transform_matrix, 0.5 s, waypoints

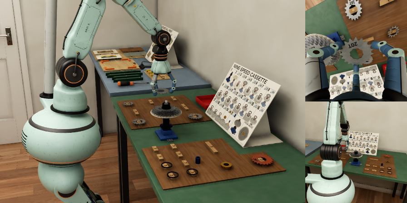R 390 -19 170, 0 2 -100, 87 50 1, 80, tips 0 -47 146, 42 24 146, -41 24 146. Base. Camera -362 -1550 718, 40 86 -33, 91 -42 -1
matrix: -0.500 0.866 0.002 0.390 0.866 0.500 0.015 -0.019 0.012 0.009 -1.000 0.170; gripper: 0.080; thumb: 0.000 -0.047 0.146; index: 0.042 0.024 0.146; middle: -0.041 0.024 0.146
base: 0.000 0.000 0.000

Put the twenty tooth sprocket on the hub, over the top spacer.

matrix: -0.504 0.861 0.068 0.357 0.859 0.508 -0.065 -0.131 -0.091 0.026 -0.996 0.194; gripper: 0.065; thumb: 0.000 -0.044 0.146; index: 0.038 0.022 0.146; middle: -0.038 0.022 0.146
